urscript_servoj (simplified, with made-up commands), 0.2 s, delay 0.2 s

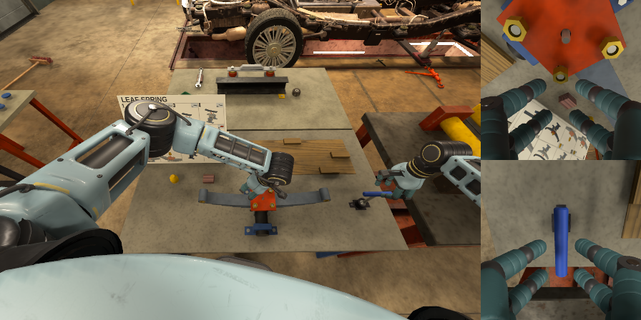R joints 48 62 -63 75 74 -74 -2, 484 -446 174, 0 0 -100, 98 21 0, 28, tips 18 -22 131, 19 22 131, -19 22 131, -19 -23 131. L joints 75 8 -109 92 -116 88 -112, 399 31 175, 16 31 -94, -91 42 -2, 28, tips 19 22 130, 19 -23 131, -19 -17 130, -19 17 130. Torso joints 892. Base. Head 12 57. Camera 123 11 774, 53 11 -84, 20 -98 0
right: servoj([0.8327, 1.0856, -1.0978, 1.3054, 1.2989, -1.2991, -0.0364])
right: rq_move(191)
right: set_thumb([0.018, -0.022, 0.131])
right: set_index([0.019, 0.022, 0.131])
right: set_middle([-0.019, 0.022, 0.131])
right: set_ring([-0.019, -0.023, 0.131])
left: servoj([1.3062, 0.1349, -1.9110, 1.6088, -2.0313, 1.5397, -1.9620])
left: rq_move(190)
left: set_thumb([0.019, 0.022, 0.130])
left: set_index([0.019, -0.023, 0.131])
left: set_middle([-0.019, -0.017, 0.130])
left: set_ring([-0.019, 0.017, 0.130])
set_torso([0.892])
set_base([0.000, 0.000, 0.0000])
set_head([0.2016, 0.9983])

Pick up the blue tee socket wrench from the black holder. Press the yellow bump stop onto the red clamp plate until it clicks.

right: servoj([0.8310, 1.0841, -1.0984, 1.3024, 1.2984, -1.2961, -0.0376])
right: rq_move(190)
right: set_ring([-0.019, -0.022, 0.131])
left: servoj([1.3278, 0.5215, -1.8528, 1.9359, -2.1714, 1.3165, -1.9025])
left: rq_move(186)
left: set_thumb([0.019, 0.022, 0.131])
left: set_index([0.019, -0.024, 0.131])
left: set_middle([-0.019, -0.023, 0.131])
left: set_ring([-0.019, 0.022, 0.131])
set_torso([0.893])
set_base([0.000, 0.000, -0.0001])
set_head([0.1991, 0.9977])
